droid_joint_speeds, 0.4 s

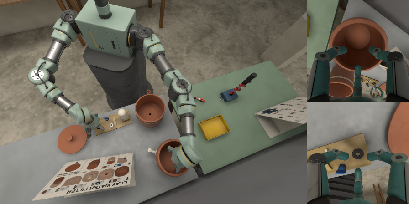R joints 83 6 -105 76 -118 87 -33, 522 20 43, 0 0 -100, -19 -98 0, 46, tips 0 -31 133, 27 16 132, -27 16 132. L joints 94 48 -85 36 -135 119 -48, 580 556 229, 1 1 -100, 100 7 1, 62, tips 0 39 147, 34 -20 147, -33 -19 146. Torso joints 330. Base. Camera 639 423 1008, -38 -8 -92, -27 96 3

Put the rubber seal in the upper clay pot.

[-0.09, -0.03, -0.03, -0.08, -0.03, -0.08, 0.00, 0.73, 0.000, 0.010, 0.000, -0.011, -0.005, 0.002, 0.011, -0.005, 0.002, 0.00, 0.00, 0.00, 0.00, 0.00, 0.00, 0.00, 0.56, 0.000, 0.000, 0.000, 0.000, 0.000, 0.000, 0.000, 0.000, 0.000, 0.000, 0.000, 0.000, 0.000]
